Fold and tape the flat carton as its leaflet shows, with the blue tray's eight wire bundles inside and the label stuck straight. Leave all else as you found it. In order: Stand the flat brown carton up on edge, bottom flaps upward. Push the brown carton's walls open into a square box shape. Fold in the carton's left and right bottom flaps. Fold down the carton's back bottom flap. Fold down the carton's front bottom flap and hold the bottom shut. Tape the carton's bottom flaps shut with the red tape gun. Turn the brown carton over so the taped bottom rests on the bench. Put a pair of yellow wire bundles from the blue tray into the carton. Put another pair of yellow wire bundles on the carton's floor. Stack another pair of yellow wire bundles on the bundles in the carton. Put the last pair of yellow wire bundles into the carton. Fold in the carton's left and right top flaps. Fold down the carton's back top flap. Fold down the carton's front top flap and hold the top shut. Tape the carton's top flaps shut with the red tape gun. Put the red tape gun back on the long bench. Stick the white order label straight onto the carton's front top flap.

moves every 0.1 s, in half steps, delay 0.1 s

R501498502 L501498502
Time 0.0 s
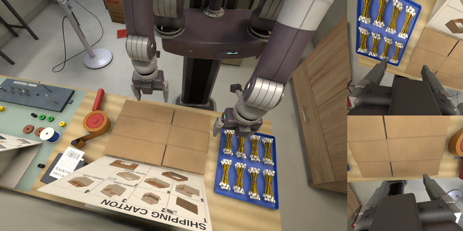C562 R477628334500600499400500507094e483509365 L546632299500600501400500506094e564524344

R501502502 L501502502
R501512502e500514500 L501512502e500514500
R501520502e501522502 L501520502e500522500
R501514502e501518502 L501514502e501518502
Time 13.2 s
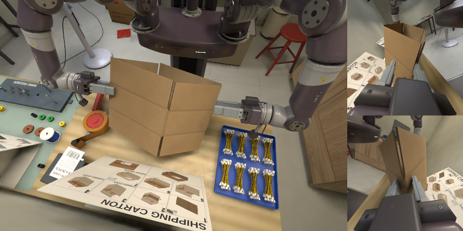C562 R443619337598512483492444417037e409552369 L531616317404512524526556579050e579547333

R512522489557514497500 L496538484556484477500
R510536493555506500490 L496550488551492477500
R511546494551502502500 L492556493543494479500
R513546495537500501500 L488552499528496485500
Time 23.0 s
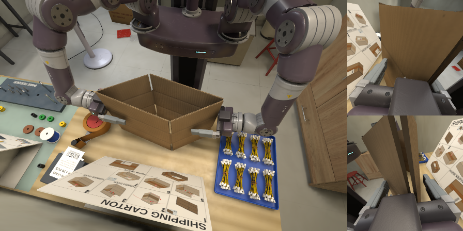C562 R454631322596520480480500402094e418559359 L515632315404521520520500598094e568556328

R468500508 L535498497
R454498511 L549498494
R443496512500500500486 L559498491500500500486
R441498513 L561498490
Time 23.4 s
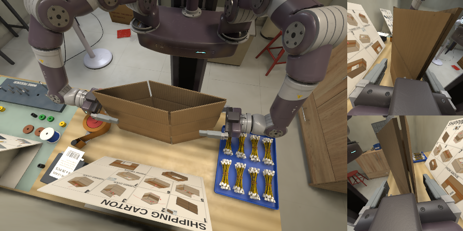C562 R446631323596520480479500402094e414561361 L524632313404521519520500598094e573556329

R448500512500500500469 L554498492500500500463
R459500508 L542498494
R472498506 L529498496
R487498505 L515498499
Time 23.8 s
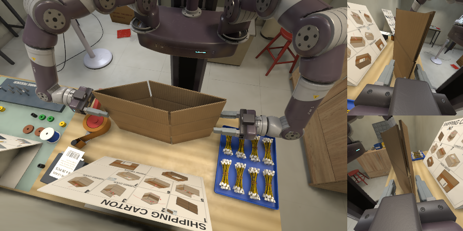C562 R435631325596520480479500402055e408564365 L534632311404521519519500598055e580558330

L505500502
hold
hold
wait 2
R502498490500500500483 L503498514500500500483
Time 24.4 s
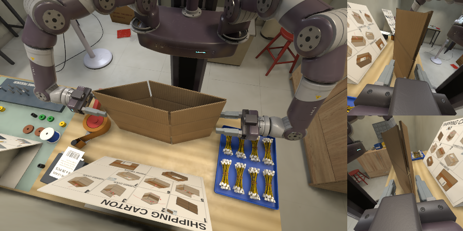C562 R434631325596520480479500402055e408565365 L536632311404521519520499598055e582559330

R501498481500500500467 L506498524500500500467
R502500487 L508498519
L504498507
hold
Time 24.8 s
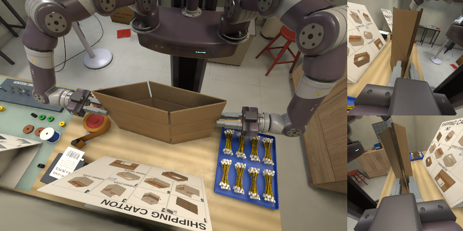C562 R434631323596520480480500402022e408566364 L537632314404521519519499598022e583558331

R501498502500500500494 L499498503498502501494
R503498501 L497498504
R507498501 L495498503500500500500
R508498502 L494498501
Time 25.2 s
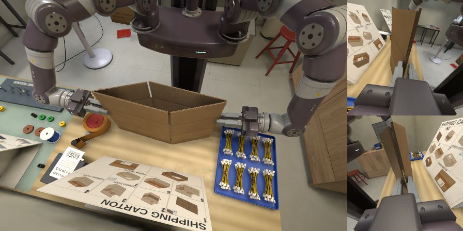C562 R434631322596520480480500402016e409566364 L536632314404521520520500598016e582558331

R509498504 L494498501
R514498506 L491498500
R521498509500500500505 L486498496500500500505
R527498513 L481500494
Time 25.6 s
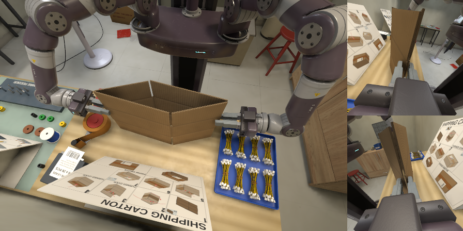C562 R436631323596520480480500402018e409565364 L535632314404521519520500598018e582557330

R529496516500500500509 L479500495500500500505
R534498518 L477500494
R538498516500500500513 L474498493500500500503
R542498516 L470498495
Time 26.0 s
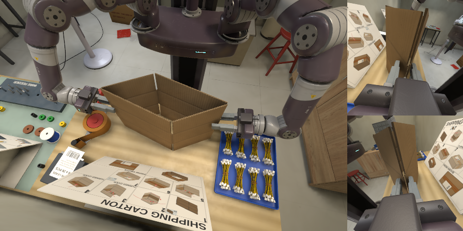C562 R441631326596520480480500402023e410562364 L531632312404521519519500598032e579558329

R536498517 L478500496
R529498512 L482500500
hold
hold
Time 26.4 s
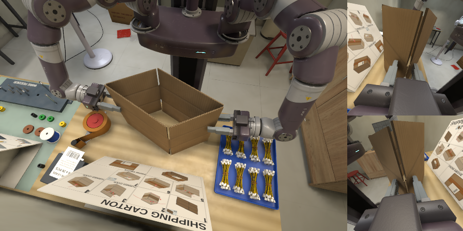C562 R447631329596520479479499402041e412559364 L528632310404521519520499598040e576558329

L488500504
R513500502501498502508 L488500504499500498509
R519500510 L487500505
R527498517500498500510 L485500506498500501510
